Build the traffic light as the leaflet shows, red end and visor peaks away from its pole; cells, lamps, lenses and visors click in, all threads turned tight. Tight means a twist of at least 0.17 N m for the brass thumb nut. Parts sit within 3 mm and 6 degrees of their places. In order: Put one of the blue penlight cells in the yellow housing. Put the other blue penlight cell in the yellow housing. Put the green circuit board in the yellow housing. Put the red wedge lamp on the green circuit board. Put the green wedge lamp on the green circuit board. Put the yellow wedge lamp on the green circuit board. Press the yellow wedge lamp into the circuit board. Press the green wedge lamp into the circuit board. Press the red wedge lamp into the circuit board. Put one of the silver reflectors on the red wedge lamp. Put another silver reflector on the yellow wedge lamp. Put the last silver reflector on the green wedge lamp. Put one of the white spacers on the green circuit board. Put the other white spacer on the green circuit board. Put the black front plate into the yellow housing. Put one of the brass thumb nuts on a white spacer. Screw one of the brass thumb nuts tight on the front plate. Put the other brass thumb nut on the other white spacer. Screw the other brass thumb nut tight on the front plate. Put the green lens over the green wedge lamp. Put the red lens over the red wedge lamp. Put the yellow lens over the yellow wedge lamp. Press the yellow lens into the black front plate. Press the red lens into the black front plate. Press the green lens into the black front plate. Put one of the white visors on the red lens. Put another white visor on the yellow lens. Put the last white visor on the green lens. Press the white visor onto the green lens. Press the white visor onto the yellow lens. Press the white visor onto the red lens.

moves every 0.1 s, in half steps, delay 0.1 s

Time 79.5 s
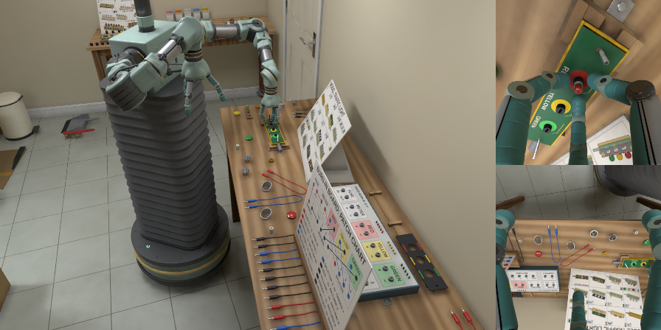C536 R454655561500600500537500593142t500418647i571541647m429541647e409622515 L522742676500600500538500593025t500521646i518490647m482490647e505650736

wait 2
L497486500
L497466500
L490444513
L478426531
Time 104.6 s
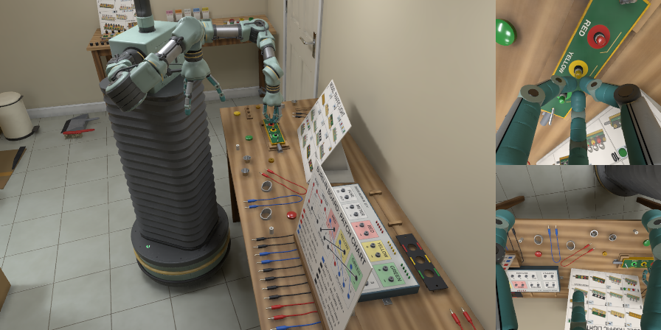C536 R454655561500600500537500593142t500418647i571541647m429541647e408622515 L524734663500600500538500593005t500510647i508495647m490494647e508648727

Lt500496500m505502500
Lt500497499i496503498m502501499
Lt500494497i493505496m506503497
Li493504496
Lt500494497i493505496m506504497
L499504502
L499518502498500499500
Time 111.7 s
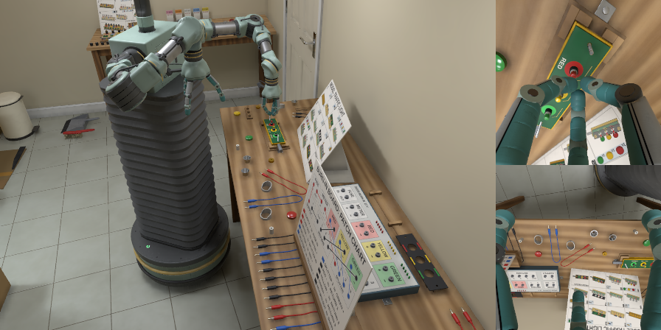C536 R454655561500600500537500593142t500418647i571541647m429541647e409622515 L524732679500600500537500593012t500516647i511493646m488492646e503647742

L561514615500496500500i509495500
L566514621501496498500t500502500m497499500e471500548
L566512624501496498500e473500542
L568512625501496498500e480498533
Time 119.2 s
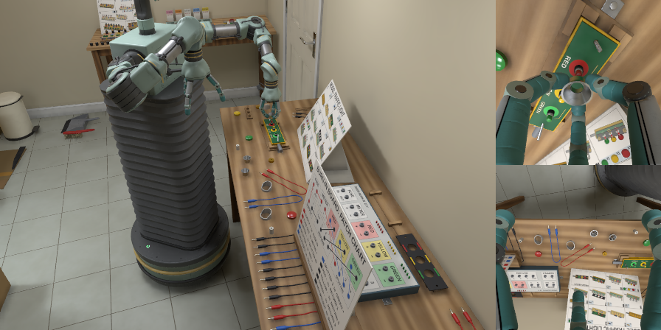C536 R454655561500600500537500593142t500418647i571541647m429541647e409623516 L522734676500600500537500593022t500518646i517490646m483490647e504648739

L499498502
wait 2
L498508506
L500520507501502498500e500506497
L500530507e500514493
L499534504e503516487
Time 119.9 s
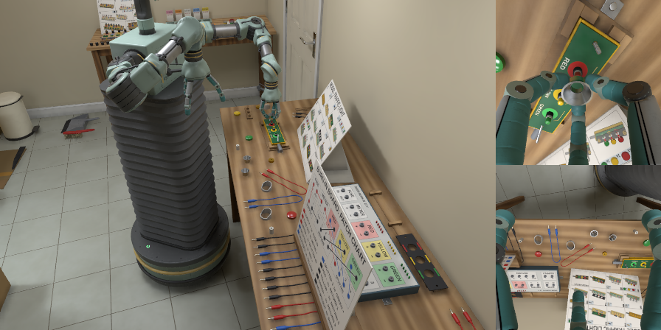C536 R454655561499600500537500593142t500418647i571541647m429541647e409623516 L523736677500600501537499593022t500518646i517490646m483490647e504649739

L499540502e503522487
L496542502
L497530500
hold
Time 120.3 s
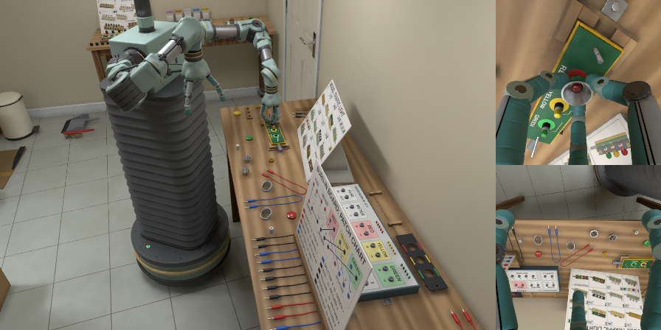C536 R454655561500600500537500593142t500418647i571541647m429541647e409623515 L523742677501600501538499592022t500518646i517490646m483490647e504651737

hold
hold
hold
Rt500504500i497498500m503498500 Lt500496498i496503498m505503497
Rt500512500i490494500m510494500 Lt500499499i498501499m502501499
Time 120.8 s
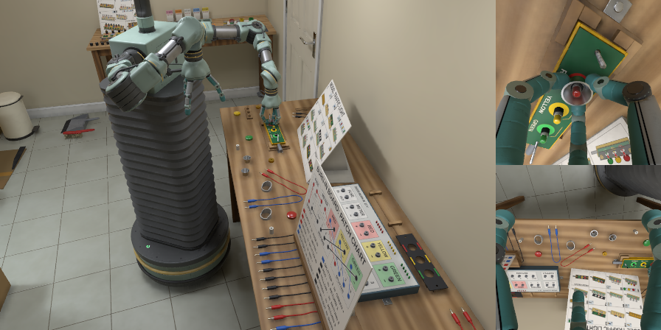C536 R454655561500600500537500593142t500418647i571541647m429541647e409623515 L523743677501600501538499593022t500518646i517490646m483490647e504653737

Ri490494500m510494500 Lt500501500i501500500m499500500
Rt500509499i491495499m509495499 Lt500502500i502499500m498499500
Rt500506500i491495500m509495500 Lt500503500i503498500m497498500
Rt500506500i490494500m510495500 Lt500504500i503498500m496498500
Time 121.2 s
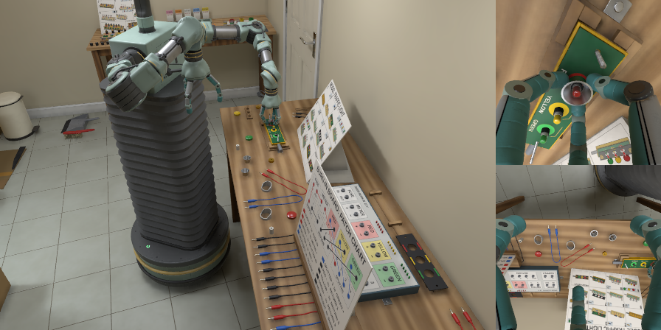C536 R454655561500600500537500593122t500431647i560534647m440534647e409623515 L523743677501600501538499593025t500519647i519489646m482490647e504653737

Rt500506500i490494500m510494500 Lt500508500i505497500m494496500
Rt500507500i490494500m510494500 Lt500507500m495497500
Rt500507500i490494500m510494500
Rt500508500i490494500m510494500 Lt500502500
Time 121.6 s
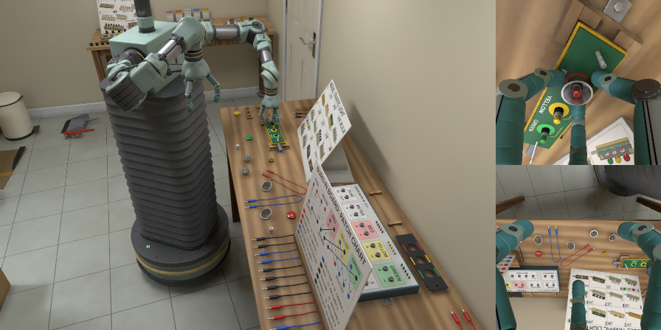C536 R454655561500600500537500593098t500439647i548527647m452528647e409623515 L523743677501600501538499593038t500527646i524487646m477486646e504653737

Rt500508500i490494500m510494500
Rt500509500i490494500m510494500
Rt500509500i489494500m511494500
Rt500511500i495497500m505497500
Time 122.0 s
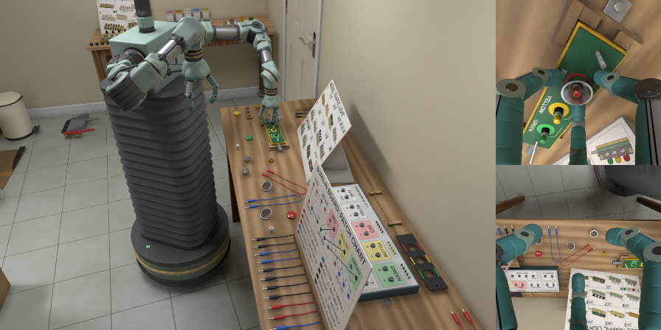C536 R454655561500600500537500593073t500449647i536520647m464521647e409623515 L523743677501600501538499593041t500529646i525486646m475486646e504653737

Rt500512500i495497500m505497500
Rt500512500
Rt500504499i492496498m507496498
Rt500514496i480489492m520488492
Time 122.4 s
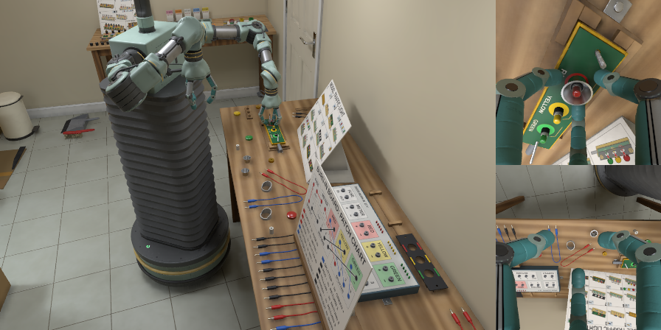C536 R454655561500600500537500593053t500463647i529516647m471517647e409623515 L523743677501600501538499593041t500529647i525486646m475486646e504653737

Rt500503499i497498499m504498499
Rt500501501i507504502m494504502
R499500502i511506504 L499494502
R505516506m493504502 L499482502
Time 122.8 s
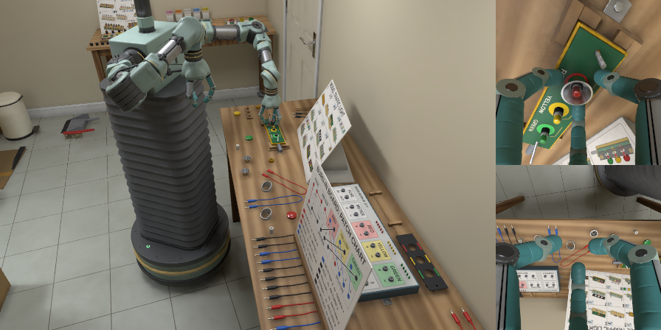C536 R454655561500600500537500593037t500470645i521512645m479512645e409623515 L523743677501600501538499593041t500529647i525486646m475486646e504653737

R513536513 L499468502499500502500
R526566522500498500500 L497456500
R536590528 L497454500
R544610534 L497464500
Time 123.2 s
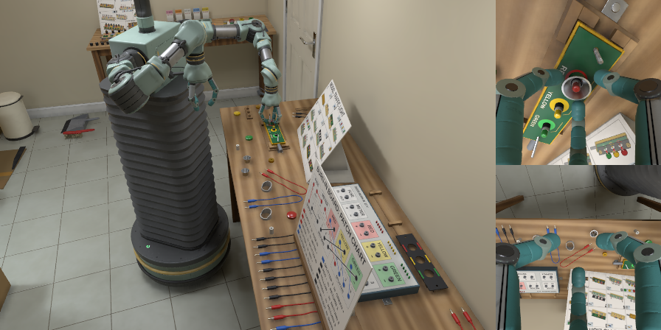C536 R456659562500600500536500593047t500468646i527516647m472516647e411625516 L523740677500600501538499593041t500529647i525486646m475486646e504651738

R548620537500498500500
R549624538
R551626539500496497500
R551626539
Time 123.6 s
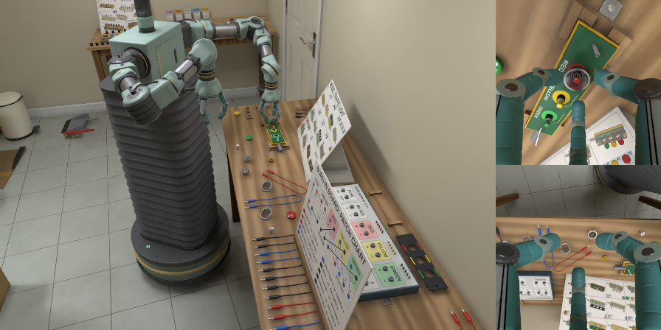C536 R463676567499600500535500594048t500468646i527516647m472516647e419636517 L523736677500600500538500593041t500529647i525486646m475486646e504649739

R551626539
R551626539501498498500
R549626538501498498500
R549626538501496498500
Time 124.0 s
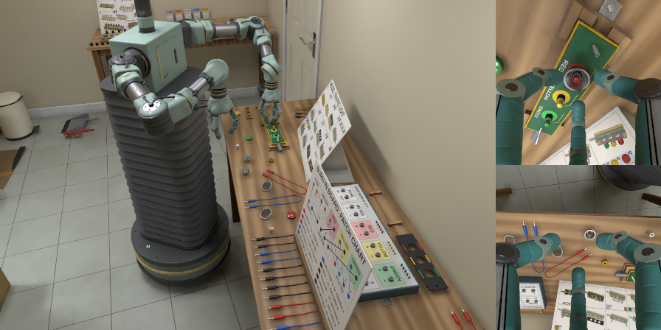C536 R472696573500600500534500594048t500468646i527516647m472516647e426649521 L523736677500600500538500593041t500529646i525486646m475486646e504649739

R549626538
R551626539
R551626539498498499500
R549624538498498499500
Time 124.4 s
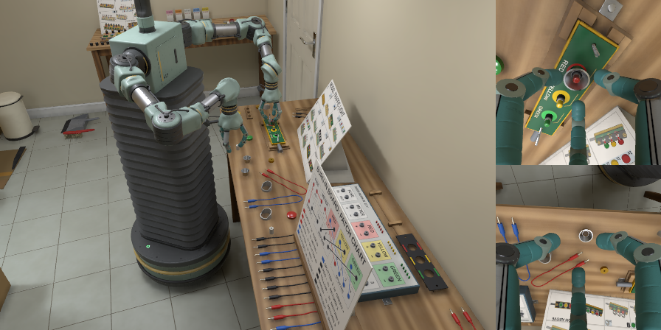C536 R480715579500600501533500595048t500468646i527516647m472516647e432661527 L523736677500600500538500593041t500529646i525486646m475486646e504649739

R546618535
R538600529500498497500
R529578522
R517548513
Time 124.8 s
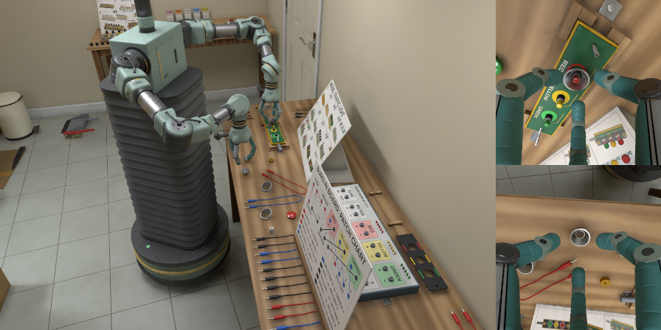C536 R487734584500600500532500595048t500468646i527516647m472516647e437672535 L523736677500600500538500593041t500529646i525486646m475486646e504649739

hold
R502506501500498500500
hold
hold
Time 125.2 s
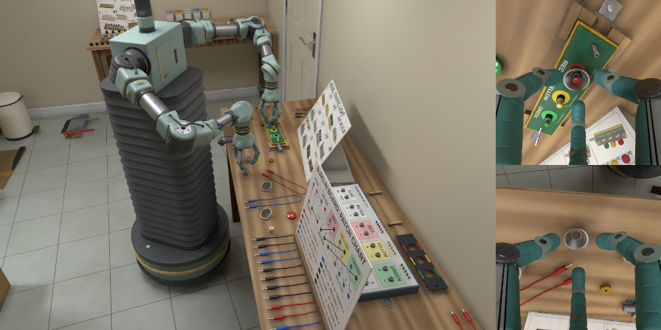C536 R490740586500600500531500595048t500468646i527516647m472516647e438676538 L523736677500600500538500593041t500529647i525486646m475486646e504649739

R497498500500500500500
R497500500
R498510499
R497524498
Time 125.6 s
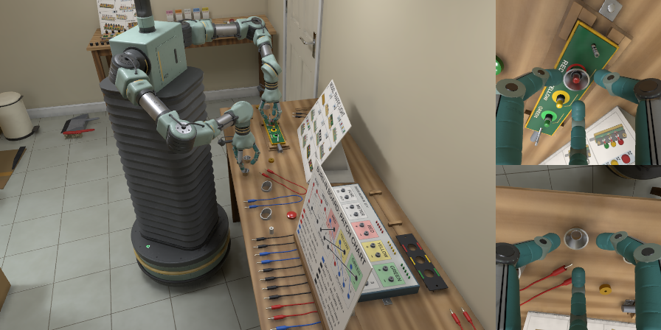C536 R490740586500600500531500595048t500468646i527516647m472516647e438676538 L523736677500600500538500593041t500529646i525486646m475486646e504649739

R496538495
R495546494
R496546495
R495540496
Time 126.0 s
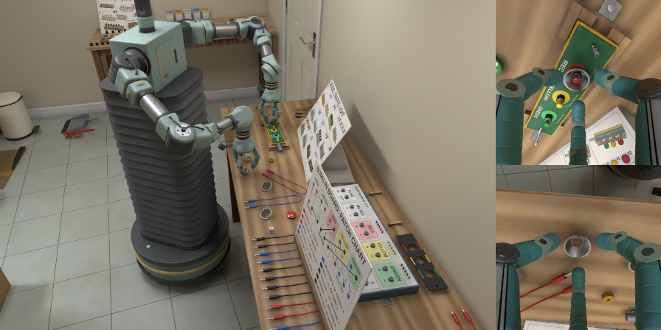C536 R489746585500600500531500595048t500468646i527516647m472516647e437679539 L523736677500600500538500593041t500529646i525486646m475486646e504649739

R496528499
hold
hold
hold
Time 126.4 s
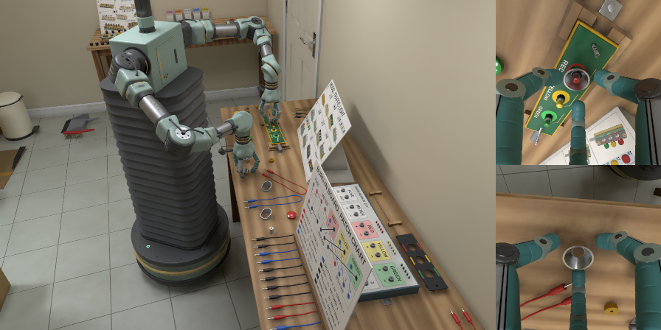C536 R489751585500600500531500595048t500468646i527516647m472516647e436682540 L523736677500600500538500593041t500529646i525486646m475486646e504649739

R498498499
hold
Rt500504500i496498500m504498500
Rt500505500m504497500
Rt500505500i495497500m505497500
Rt500505500i495497500m505497500
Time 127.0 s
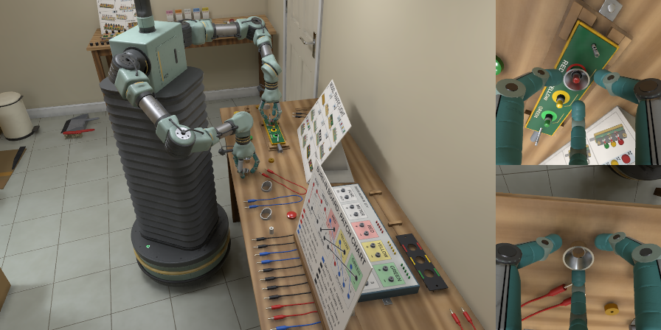C536 R489751585500600500531500595042t500471646i525514647m475515647e436682540 L523736677500600500538500593041t500529646i525486646m475486646e504649739

Rt500505500i495497500m505497500
Rt500505500i495497500m505497500
Rt500505500i495497500m505497500
Rt500505500i495497500m505497500
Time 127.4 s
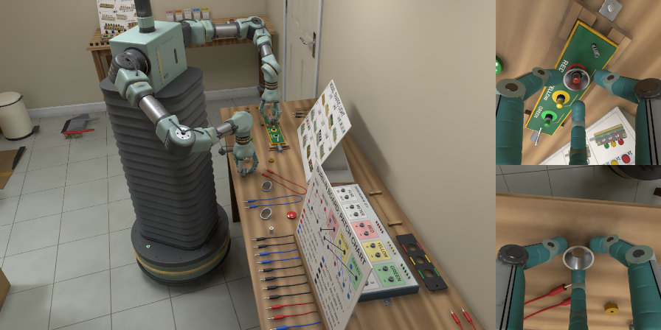C536 R489751585500600500531500595029t500478646i519511647m480511647e436682540 L523736677500600500538500593041t500529646i525486646m475486646e504649739

Rt500501500i498499499m502499499
Rt500503498i495497497m506497497
Rt500505497i492496496m508496496
Ri493496497
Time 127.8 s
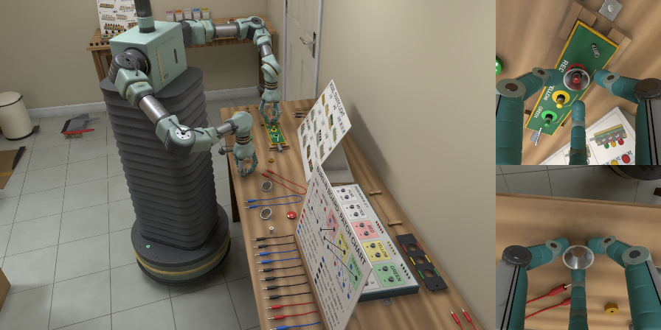C536 R489751585500600500531500595025t500479647i517510647m482510647e436682540 L523736677500600500538500593041t500529646i525486646m475486646e504649739

R497494500m507496497
R497480500
R500460500
R512432497501494498500
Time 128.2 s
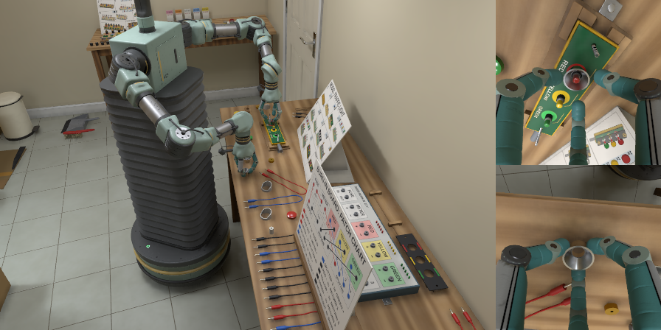C536 R489750585500600500531500595023t500480646i517510646m483510646e436682540 L523736677500600500538500593041t500529646i525486646m475486646e504649739

R528410496500486500500
R543398493500476500500
R555398492500470500500
R552412492500472500500
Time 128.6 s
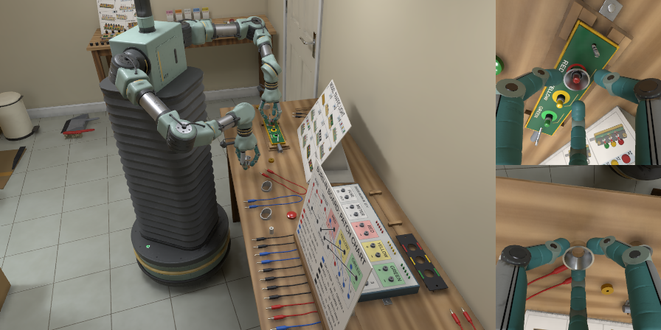C536 R493739585500600500526500597023t500480646i517510646m483510646e439675539 L523736677500600500538500593041t500529647i525486646m475486646e504649739

R542430495500478500500
R525456497500486500500
hold
R502490497
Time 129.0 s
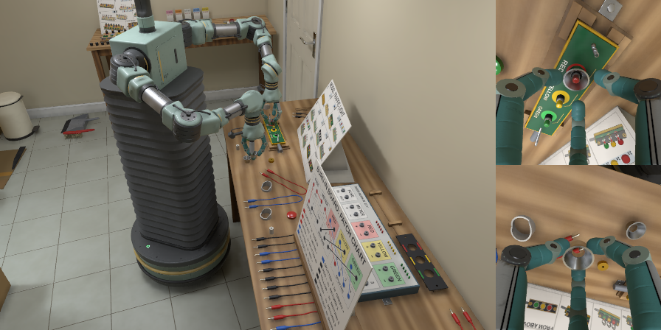C536 R500728584500600500513500599023t500480646i517510646m483510646e445666540 L523736677500600500538500593041t500529647i525486646m475486646e504649739

hold
hold
hold
hold
B500499506
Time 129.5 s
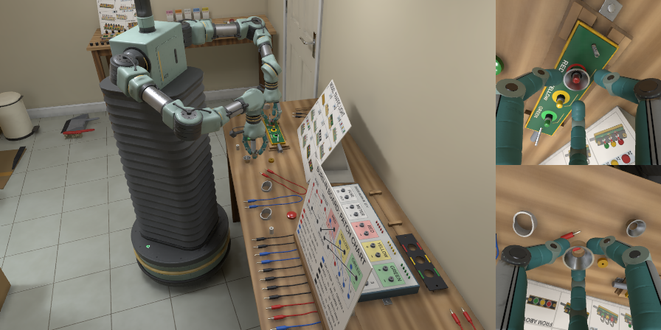C536 R501727583500600500512500599023t500480646i517510646m483510646e445665540 L523736677500600500538500593041t500529647i525486646m475486646e504649739

B501497516
B502495529
B502493541
B502492552
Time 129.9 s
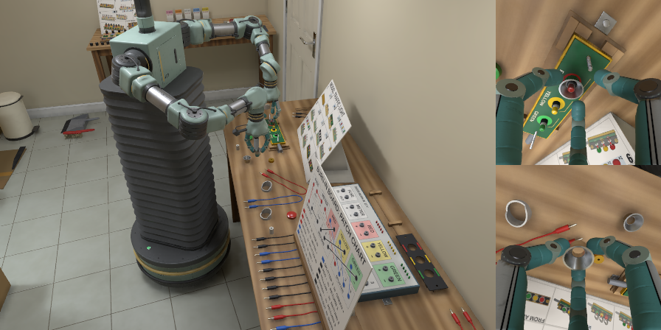C536 R504727588500600500506500600023t500480646i517510646m483510646e449665541 L521736683500600500533500594041t500529646i525486646m475486646e500649742

B503490562
B504489570
B504488577
B505488581
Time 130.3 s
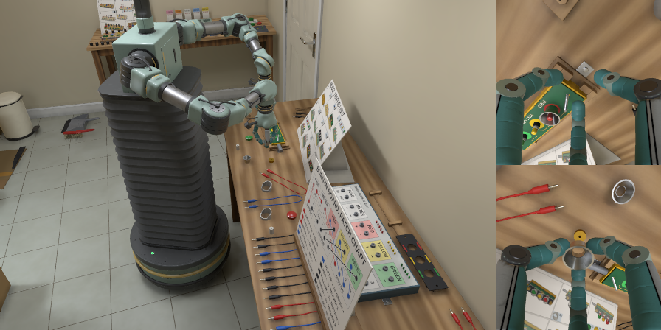C536 R514727605500600500489500599023t500480646i517510646m483510646e467665548 L514736701500600500516500599041t500529646i525486646m475486646e484649755

B505487584
B505486585
B504486584
B504487580
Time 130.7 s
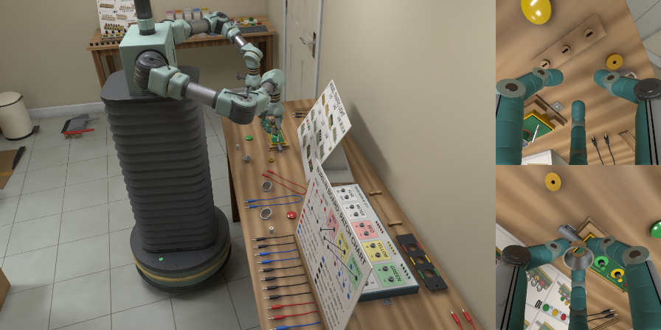C536 R523727629500600500466500594023t500480646i517510646m483510646e490665563 L500736723500600500492500600041t500529646i525486646m475486646e459649768

R497496498 B504489575
B504490568
B503491560
B502492550
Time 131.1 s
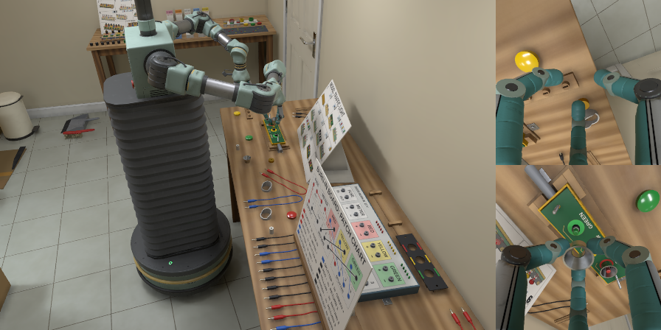C536 R525727652500600500447500585023t500480646i517510646m483510646e507665581 L484736738500600500472500596041t500529646i525486646m475486646e433649775

B502493539
B502495527
B501497515
hold
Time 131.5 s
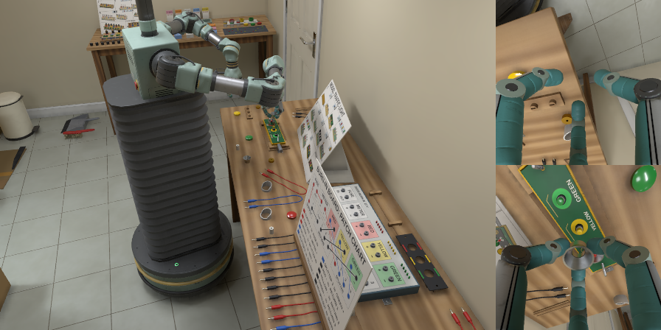C536 R525727663500600500439500579023t500480646i517510646m483510646e515665592 L475736745500600500462500593041t500529646i525486646m475486646e419649776

hold
R497500498 B500500500
R497512498
R498528496
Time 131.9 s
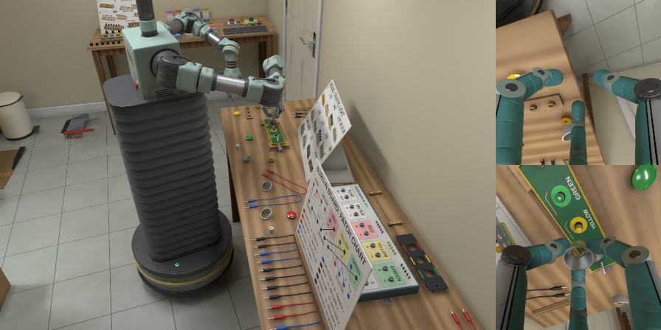C536 R525727663500600500439500579023t500480646i517510646m483510646e515665593 L474736745500600500462500593041t500529646i525486646m475486646e418649776

R496540495
R496542495
R496530495
R498516496
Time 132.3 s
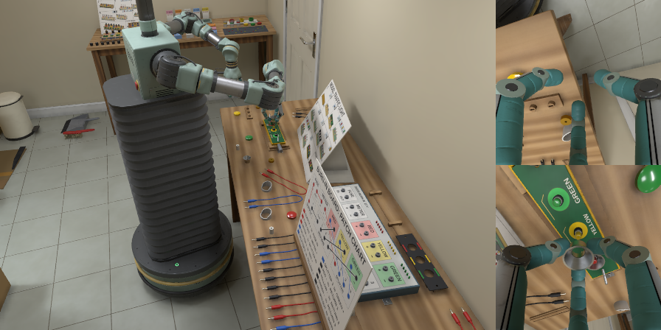C536 R524732663500600500439500579023t500480646i517510646m483510646e515668593 L475736745500600500462500593041t500529647i525486646m475486646e418649776

hold
hold
hold
R498506496
R498516496503502500500
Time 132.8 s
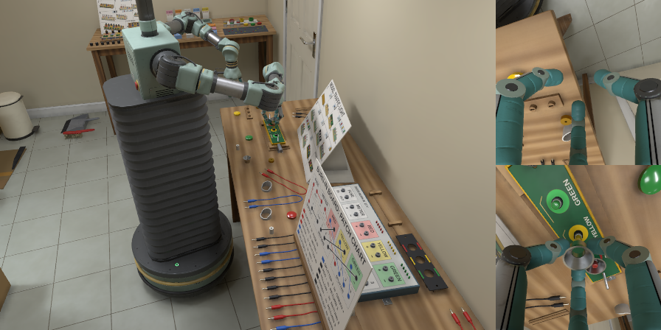C536 R524734663500600500439500579023t500480646i517510646m483510646e514669593 L475736745500600500462500593041t500529646i525486646m475486646e418649776

R498522496
R498524496
R498526496
R500528497
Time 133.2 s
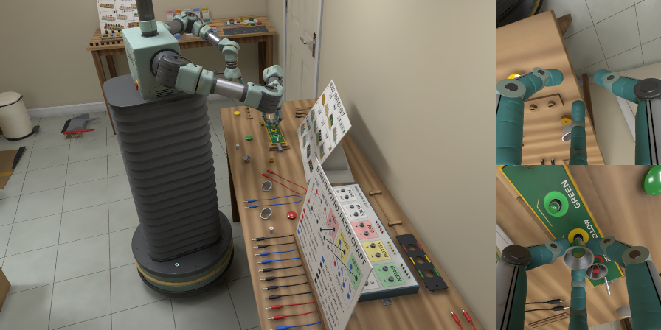C536 R524737662500600501439499579023t500480646i517510646m483510646e513671592 L475736745500600500462500593041t500529646i525486646m475486646e418649776

R498532499
R498532499
hold
R497512498
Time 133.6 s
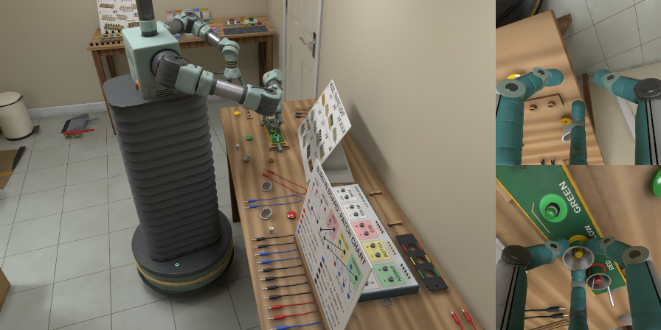C536 R524743662500600501439499579023t500480646i517510646m483510646e512674592 L475736745500600500462500593041t500529647i525486646m475486646e418649776

hold
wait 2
Rt500503499i495497498m505497498
Rt500501499i498499499m502499499
Rt500499500i501500500m499500500
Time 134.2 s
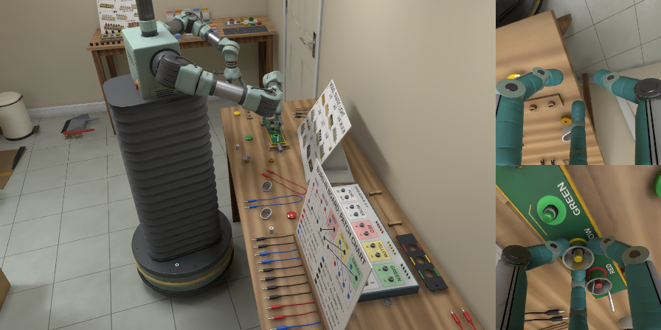C536 R524744662500600501439499579023t500480646i517510646m483510646e512675592 L475736745500600500462500593041t500529646i525486646m475486646e418649776

Rt500498500i502501500m498501500
Rt500497500i503502500m497502500
Rt500496500i504502500m497502500
Rt500491500i509505500m492505500
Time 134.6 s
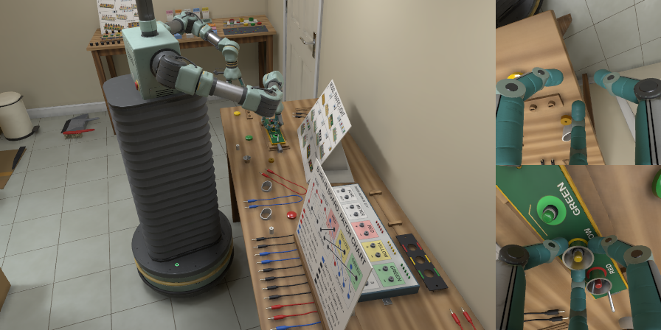C536 R524744662500600501439499579028t500478646i519511646m481511647e512675592 L475736745500600500462500593041t500529647i525486646m475486646e418649776

hold
hold
hold
Rt500499501i501501500
